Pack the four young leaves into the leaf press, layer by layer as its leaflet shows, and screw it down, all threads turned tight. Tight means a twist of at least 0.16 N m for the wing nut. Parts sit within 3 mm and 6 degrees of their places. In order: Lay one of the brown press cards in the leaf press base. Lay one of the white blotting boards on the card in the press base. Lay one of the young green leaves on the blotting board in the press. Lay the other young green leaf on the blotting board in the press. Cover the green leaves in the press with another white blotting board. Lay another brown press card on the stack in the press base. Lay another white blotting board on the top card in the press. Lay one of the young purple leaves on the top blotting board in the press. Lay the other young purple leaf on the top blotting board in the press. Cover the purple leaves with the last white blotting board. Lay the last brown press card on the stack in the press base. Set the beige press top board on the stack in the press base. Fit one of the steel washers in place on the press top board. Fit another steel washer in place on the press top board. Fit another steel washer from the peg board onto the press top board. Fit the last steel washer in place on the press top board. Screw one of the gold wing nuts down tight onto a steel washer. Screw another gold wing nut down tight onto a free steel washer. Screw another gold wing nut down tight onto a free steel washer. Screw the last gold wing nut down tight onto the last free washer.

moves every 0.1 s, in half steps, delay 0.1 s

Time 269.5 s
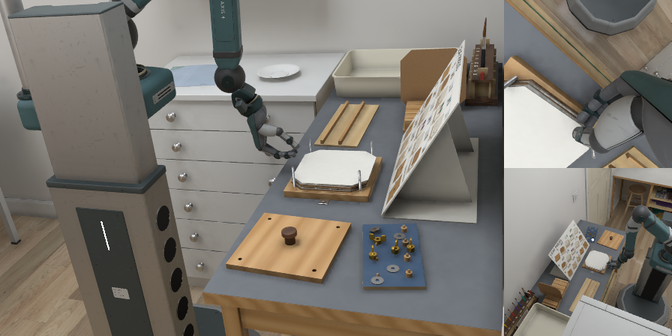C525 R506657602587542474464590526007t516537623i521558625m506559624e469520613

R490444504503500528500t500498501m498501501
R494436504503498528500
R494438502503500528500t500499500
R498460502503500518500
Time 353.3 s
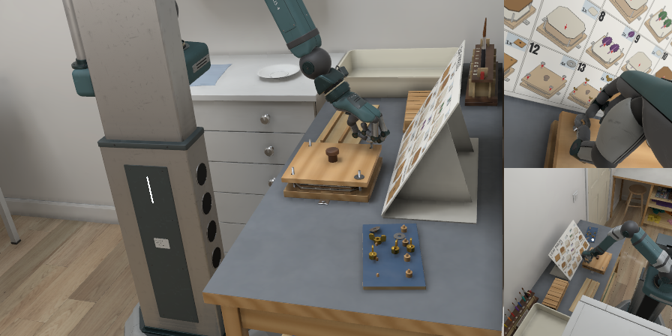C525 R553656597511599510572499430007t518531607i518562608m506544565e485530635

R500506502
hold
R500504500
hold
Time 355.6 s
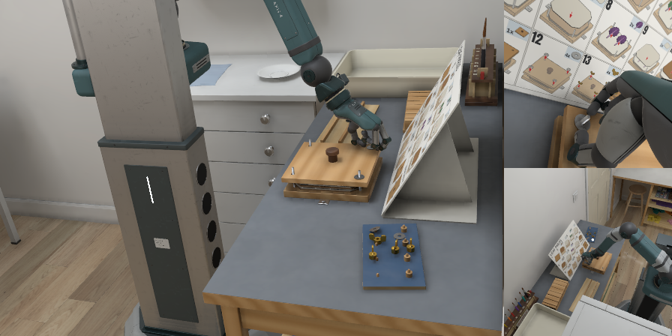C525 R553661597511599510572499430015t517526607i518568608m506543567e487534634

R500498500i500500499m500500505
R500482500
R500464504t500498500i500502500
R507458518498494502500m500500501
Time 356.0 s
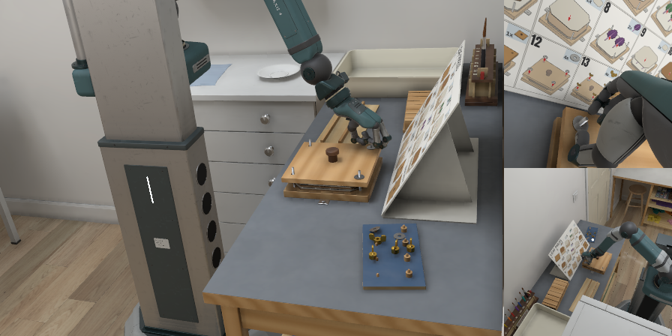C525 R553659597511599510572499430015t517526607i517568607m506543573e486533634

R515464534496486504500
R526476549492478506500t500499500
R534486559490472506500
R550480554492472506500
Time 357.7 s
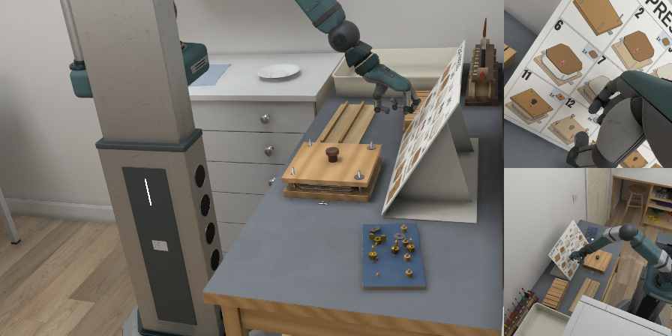C525 R571645608503600502589499454019t517523607i517570608m506543574e488528641

B454500500
B447500500
B441500500
B436500500
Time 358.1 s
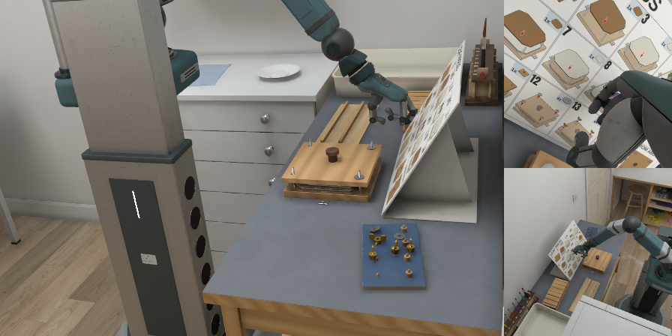C525 R565645590503600503589499454019t517523607i517570608m506543574e482528624

B431500500
B428500500
B427500500
B427500500
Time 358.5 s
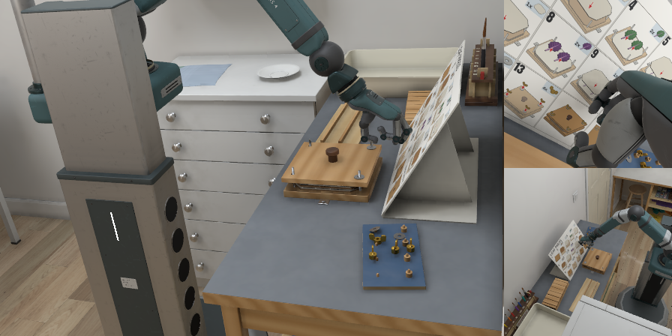C525 R555645564503600503589499454019t517523607i517570608m506543574e472528597

B427500500
B429500500
B431500500
B436500500
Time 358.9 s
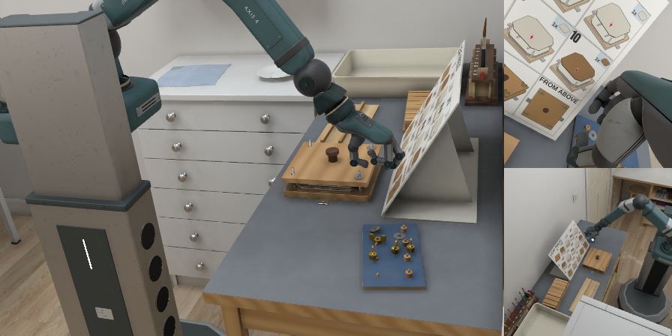C525 R545645535503600503589499454019t517523607i517570608m506543574e462528569

B441500500
B448500500
B455500500
B462500500
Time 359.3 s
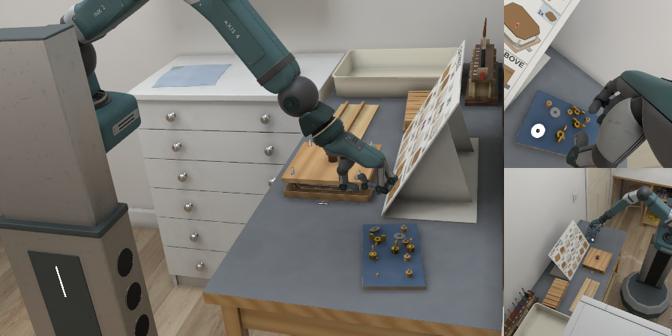C525 R537645512503600503589499454019t517523607i517570608m506543574e454528546

B470500500
B480500500
B489500500
hold
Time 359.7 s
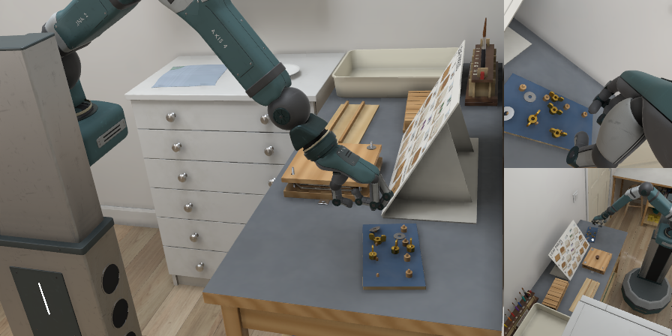C525 R532645500503600503589499454019t517523607i517570608m506543574e449528534

hold
hold
hold
R527526517496488502500
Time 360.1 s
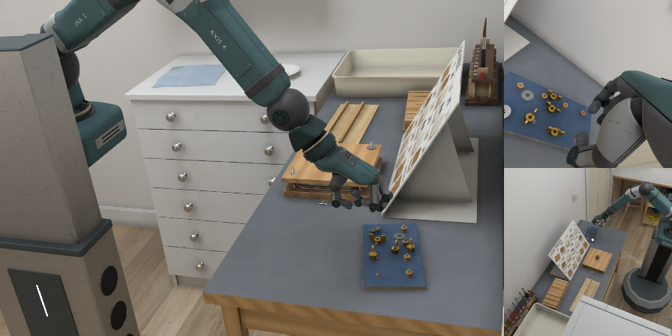C525 R532645499503600503589499454019t517523607i517570608m506543574e449528533

R551554536490476504500
R566570548488470506500
R563568546488472504500
R553564542490476504500
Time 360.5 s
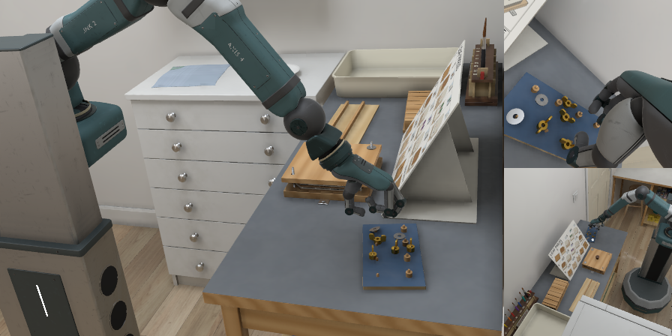C525 R540654505500600498594499466019t517523607i517570608m506543574e455538534

R541558533492482502500
R525538519496490500500
R508514510
hold
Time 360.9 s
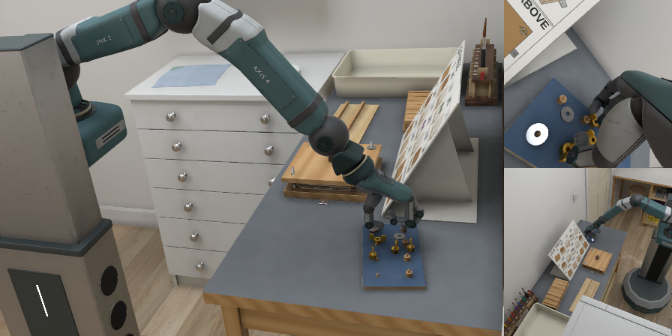C525 R549665510498600492598501479019t517523607i517570608m506543574e462550537

hold
hold
hold
R512512510500498500500
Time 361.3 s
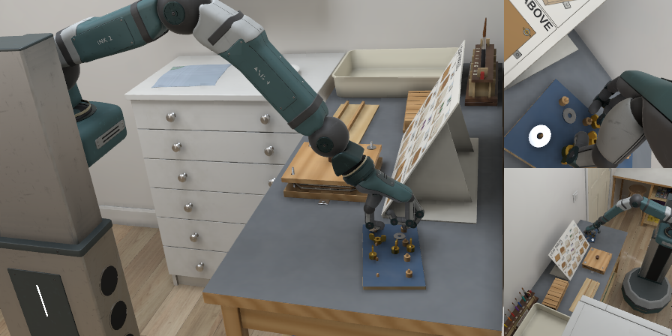C525 R549666511498600492598500479019t517523607i517570608m506543574e462550537

R525524519
R521534517500498500500
R508532508
R500520502
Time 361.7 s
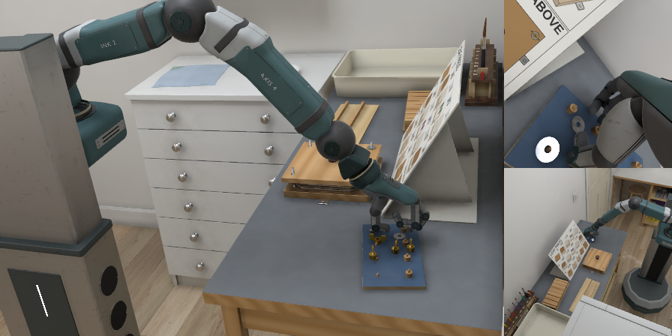C525 R552670514498600493598500481019t517523607i517570608m506543574e464555538

R498508500500500500500
R500500500
hold
Rt500505500i500495501
Ri500495500
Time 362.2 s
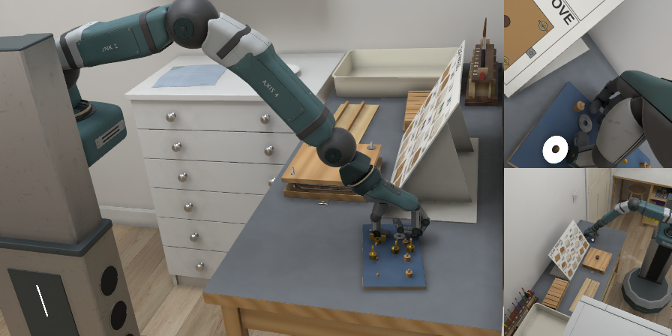C525 R552672514498600492598500481019t517523607i517570607m506543574e465557538

Ri500495500
Ri501495500
Rt501501500i501495500
Rt501502500i501495500
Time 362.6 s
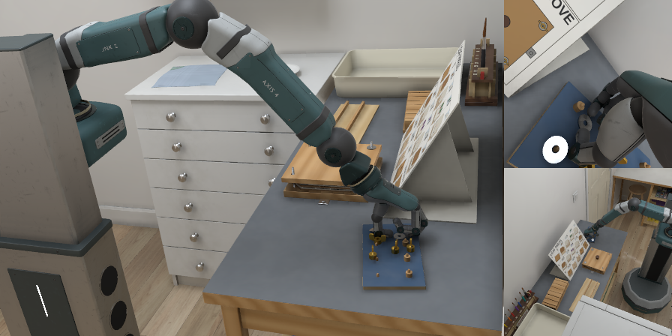C525 R552672514498600492598500481011t517528607i517565608m506543574e465557538

Rt500503500i500495500
Rt500500499i500499499
Rt500502498i500497498m500500498
R500502500t500503498m500500497
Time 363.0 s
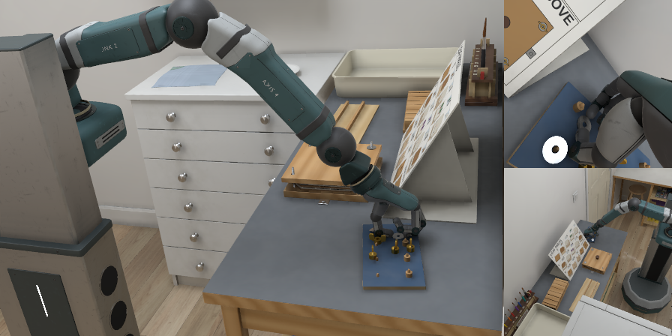C525 R552672514498600492598500481009t517528607i518561608m506543574e464557538

R500502500t500504498i501496498m500500497
Rm500500497
R500504500m500500497
Rm500500497
hold
Rm500500497
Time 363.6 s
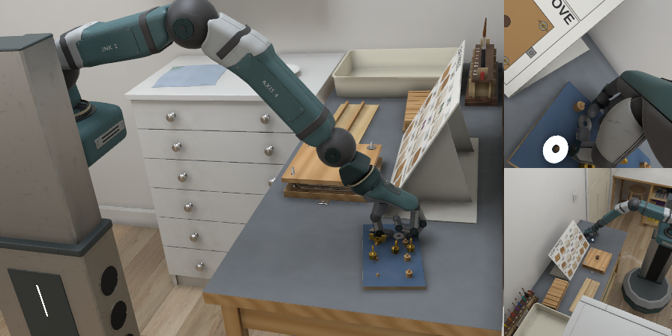C525 R552672514499600492598500481008t518530607i518562608m506543568e465557538

hold
hold
R500488500m500501498
R498472502
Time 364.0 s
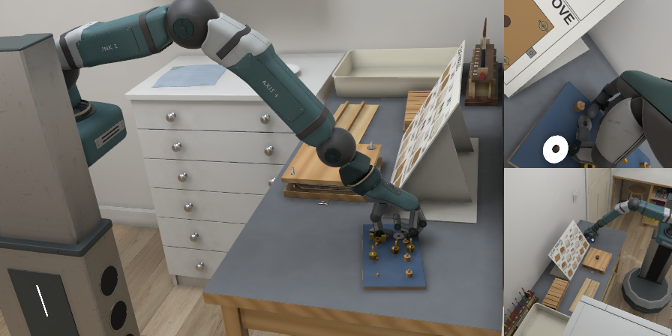C525 R552672514498600493598500481008t518530607i518562608m507543566e465557538

R490454512
R477448527500498500500
R459456547500494500500
R444470566500490500500
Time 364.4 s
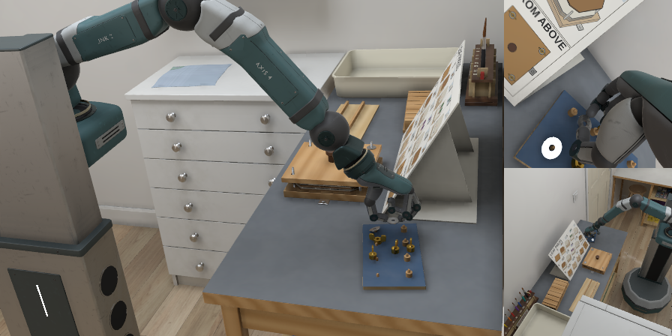C525 R549663518499600493598500482009t518530607i518563608m506544564e462549539

R436478576500490502500
R434478580500488502500
R432478580500488502500
R433480582500488500500
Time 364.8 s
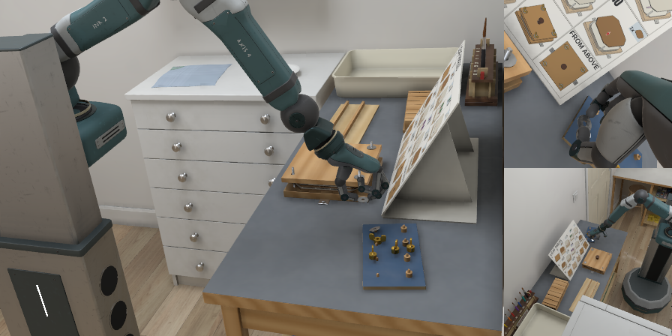C525 R536658533500600492599500490009t518530607i518563608m506544564e458535546

R435480582500488500500
R435480582500486502500
R433482582500486502500
R433488582500484502500
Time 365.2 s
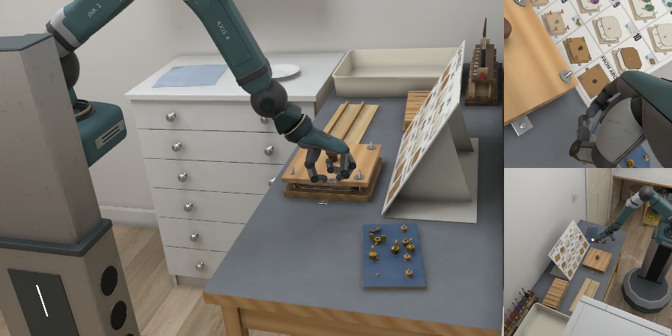C525 R522654549501600492600499500009t518530607i518563608m506544564e452525554

R433492584500484502500
R437498582502484502500
R448510568502486502500
R462520549500490500500
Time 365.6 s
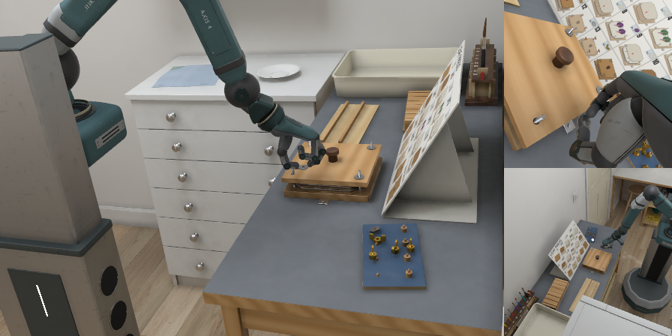C525 R509653565501600492599500511009t518530607i518563608m506544564e447519561

R479516527500494500500
hold
R500500504
hold
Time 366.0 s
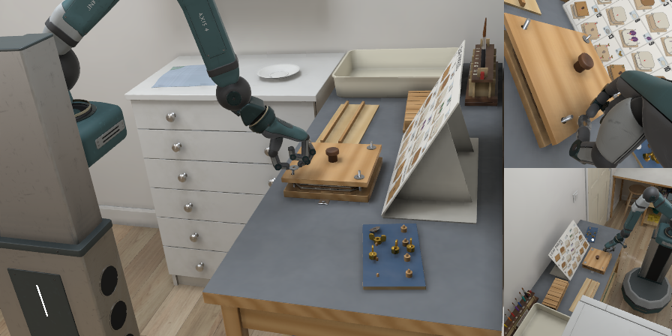C525 R505655570501600492599500515009t518530607i518563608m506544564e448519565

hold
hold
R498500506500498500500
R498502512
R496502514500498500500
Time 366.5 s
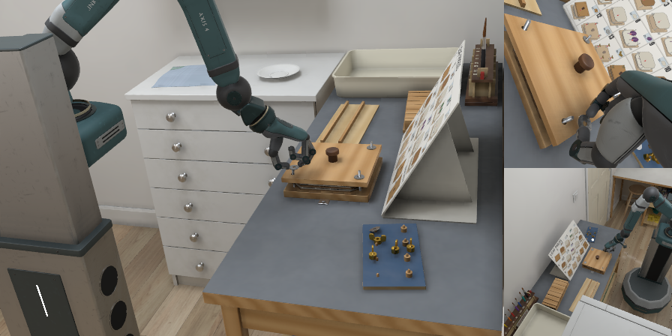C525 R505655570501600492599500515009t518530607i518563608m506544564e448519565

R496502514500496500500
R496502514
R498504512500498500500
R498504508500498500500
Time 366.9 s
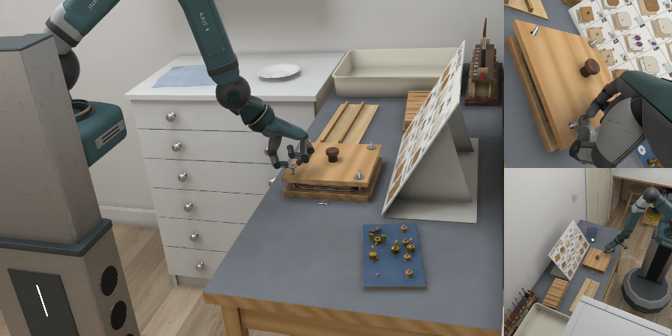C525 R504656573502600492598500517009t518530607i518563608m506544564e448520567

R500504504
R500506502
R500506500
R500506500
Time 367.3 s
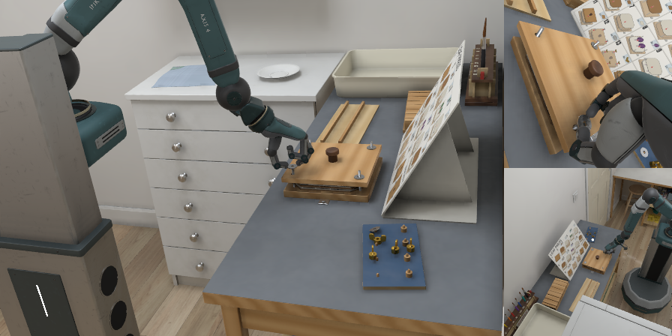C525 R504657574502600492598500518009t518530607i518563608m506544564e449520567

hold
hold
hold
R500502500
R500506500
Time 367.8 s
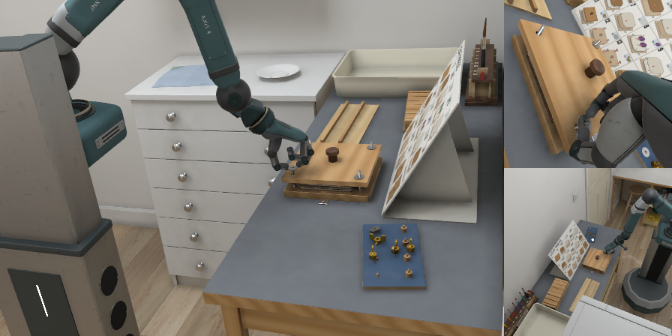C525 R504658574502600492598500518009t518530607i518563608m506544564e449521567

R500510500
R500512500
R500512500
R500512500
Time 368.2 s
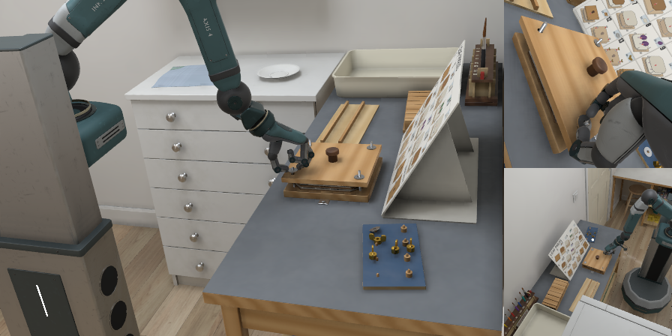C525 R504659574501600492598500518009t518530607i518563608m506544564e450522567

R498508500
hold
hold
R500500500
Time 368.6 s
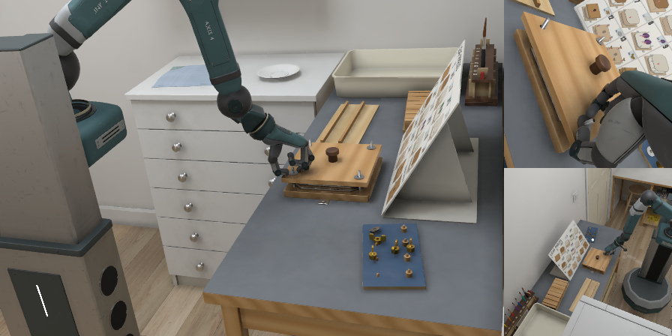C525 R504661574502600492598500518009t518530607i518563608m506544564e451524567

hold
Rt500501500i501497499
Rt500501500i500500501
Rt500498500i500502500
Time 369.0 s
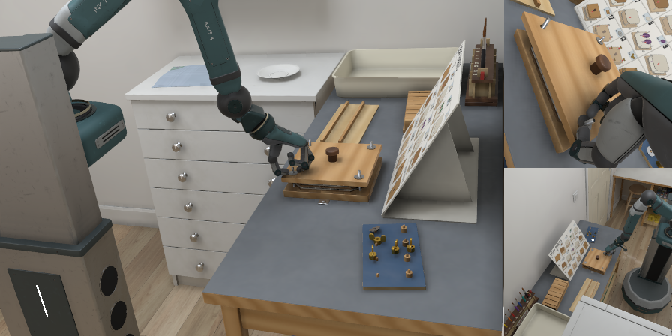C525 R504661574502600492598500518009t518530607i518563608m506544564e451524567

Rt499495500i499505500
hold
hold
Ri499502500
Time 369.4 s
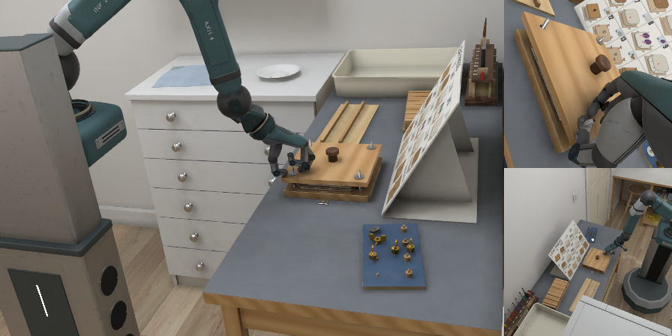C525 R504661574502600492598500518015t517526607i518566608m506544564e451524567

Ri500502500
R500488500
R500468500
R500450500t501501500m500499503
R500442498m500500506
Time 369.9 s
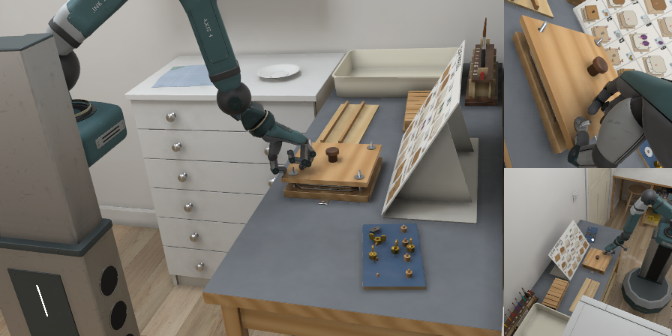C525 R504659574502600492598500518017t517525607i517569608m506544564e449521567

R511448480500506504500t499489502i498511502m500499507
R528466449502516510500t497484510i498515510m500500506
R544484425502524512500t497485510m500500504
R551498412504526514500i499508507
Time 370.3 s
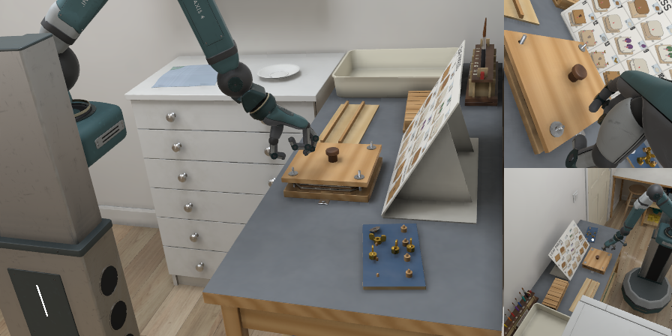C525 R507648570499600493599502513029t516517611i516578612m506543572e443515564

R551508408504526514500
R551514406502524514500t500498501m500500501
R549518404502522514500t501499501
R549520404504522512500
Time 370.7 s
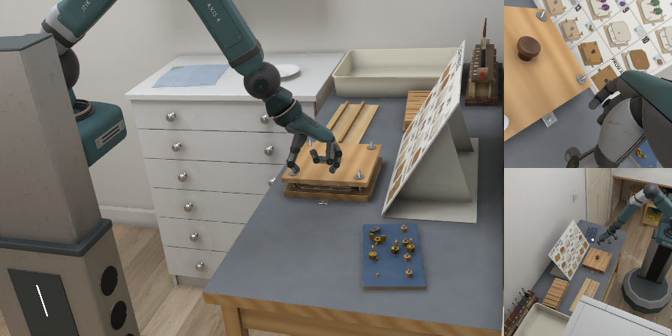C525 R517649552487599497599512495042t514508618i515586619m506544574e447519556

R549522406504522512500
R549522406504522512500
R543526415504520512500
R538530427504516510500
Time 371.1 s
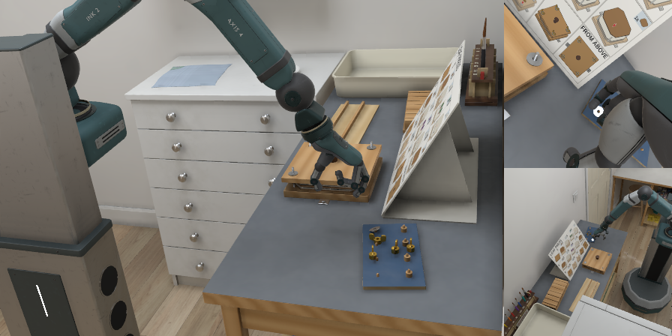C525 R527654534478597504595523480042t515507619i515586619m506544574e454529546

R524526449502510506500
R511512476
R502502492500502498500
hold
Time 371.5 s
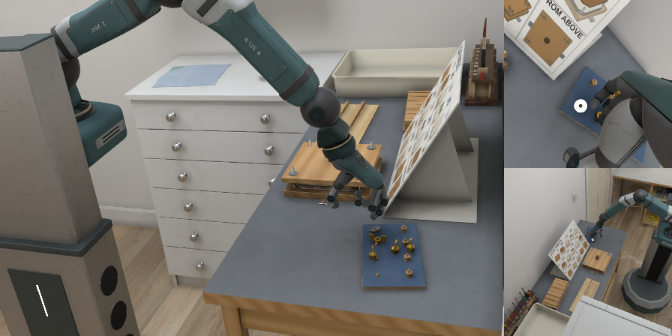C525 R532658523473596508592528473042t515507619i515586619m506544574e458538541

hold
R502520506500498500500
R504538512
R504538510500498500500
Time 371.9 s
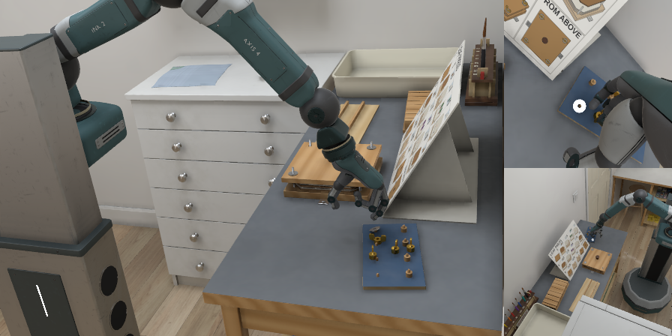C525 R532660523474596508592528473042t515507619i515586619m506544574e458539541

R502524504
R496512504
R492506510500498500500
R490504512
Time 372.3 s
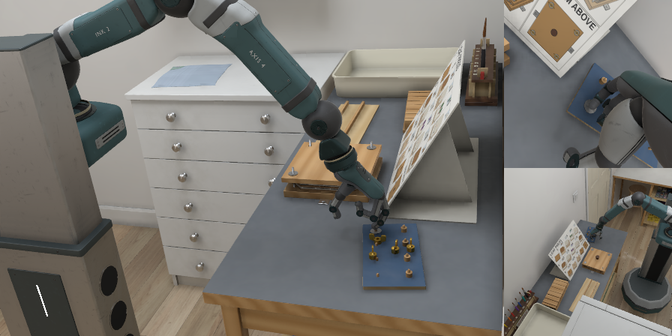C525 R533665525473596508592528474042t515507619i515586619m506544574e460543541

R492502512500498500500
R494502510
R496504508
R502502506500498500500
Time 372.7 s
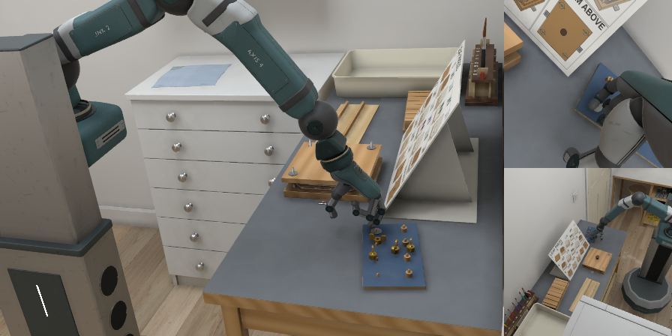C525 R531666527473596507593528475042t515507619i515586619m506544574e460542542

R508500504
R508500504
R504496502t500502497i500496494
R502478500500500498500t501512488i501488488
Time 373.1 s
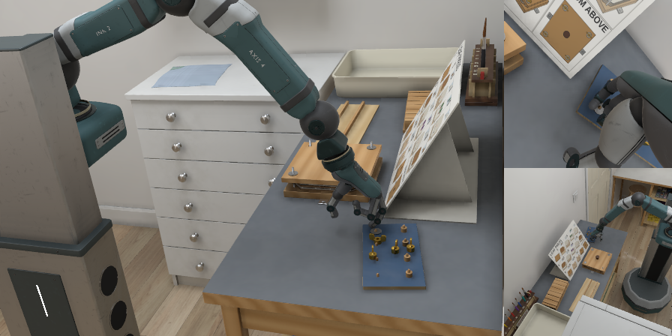C525 R532666528473596507593528476042t515507619i515586619m506544574e461543542

R504464496498502492500
R512480492497504482500t501510492i502491495
R520508487495506472500t500501499i500501499
R523526483495508466500t500502499i500497499m500500498
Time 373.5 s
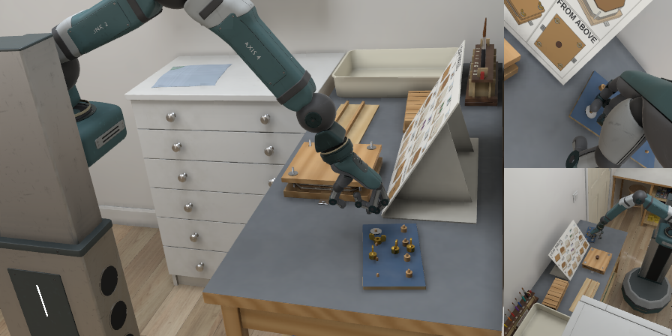C525 R533662527479598506594522474024t516519607i516574608m506544574e459539543

R523526483495508466500t500503499i500498500m499500500
R514516490495504478500t500502499i500499500
Ri500498499m500500501
Rt501500500i500499500
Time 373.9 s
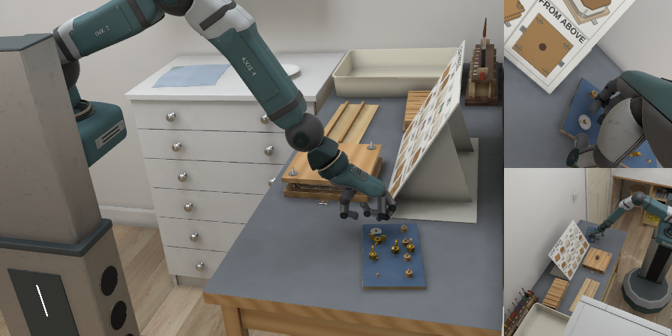C525 R538666524499600503595502470021t516522607i517571608m506543574e460542541

Rt500501499i500497499m500500499
R502502498t500503499i500497499m500500497
R512510488500502500500t500501500i500500501m500500501
R519518479500504500500i500501501m500500501
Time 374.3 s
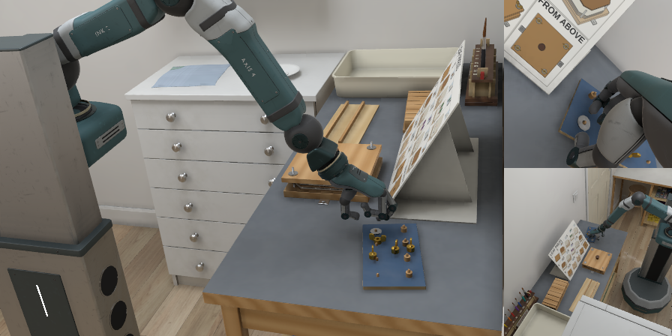C525 R539667524501600503595500470018t516523606i517569607m506544573e460543541

R515526484m500500502
R508528494i500501500
R500520500
R500508500
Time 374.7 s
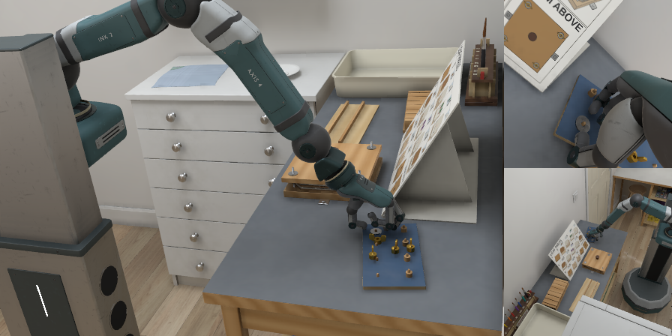C525 R542671521500600503595501468018t517524606i517570608m506543574e462548540

hold
hold
Rt501505500i500495500
hold
hold
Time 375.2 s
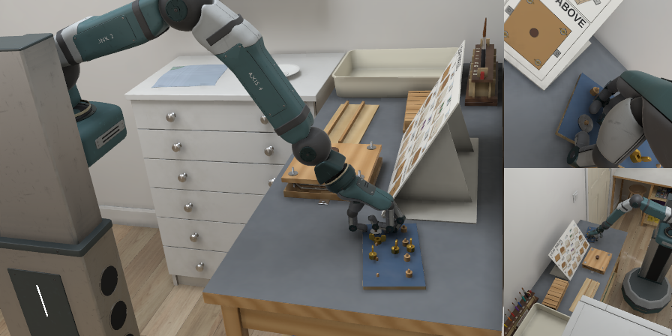C525 R542672521501600503595500468017t517524606i517569607m506543574e463549540

Ri500495500
Rt500501500
Rt500502500i500495500
Rt500503500i500495500
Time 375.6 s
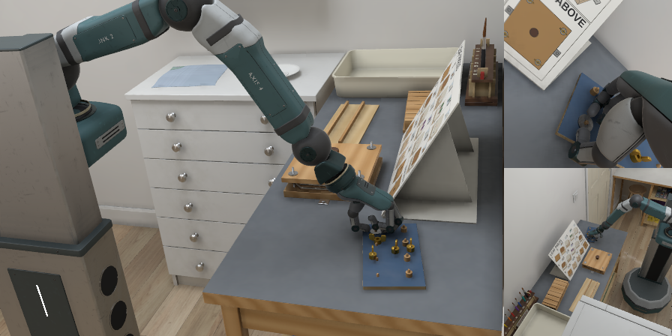C525 R542672521501600503595500468010t517529606i518563608m506543574e463549540

Rt500504500i500500501
Rt500500499i500499499
Rt500502498i500497498m500500498
R500504500i501496498m500500497
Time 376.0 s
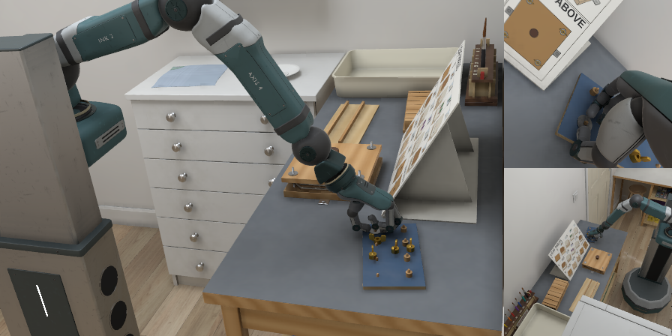C525 R542672521501600503595500468008t517530606i518562608m506543574e462549540

Rm500500497
R498504500t500503499i501496499m500500497
R500504500m500500497
Rm500500497
Rm500500497
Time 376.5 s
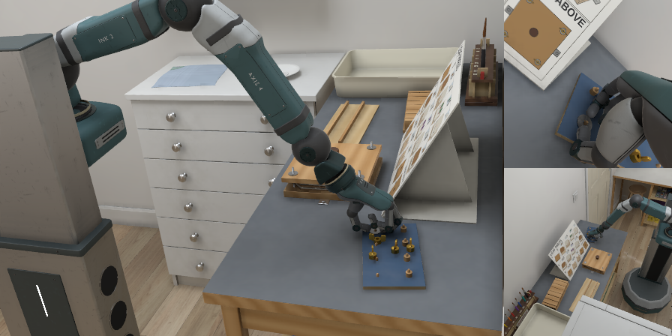C525 R542672521501600503595500468008t518530606i518562608m506544570e463549540

hold
Rm500500497
hold
hold
R500488500
